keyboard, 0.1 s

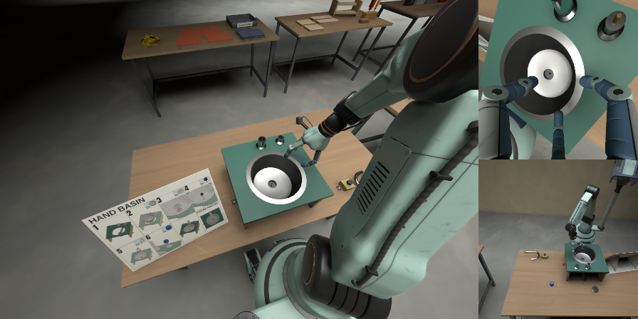R 231 531 384, -40 92 -1, 89 39 24, 76, tips 0 -44 147, 40 24 146, -40 24 146. Base. Camera 784, 0 82 57, 100 0 0

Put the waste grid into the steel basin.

> a17 r5 w15 q3 l1 x4
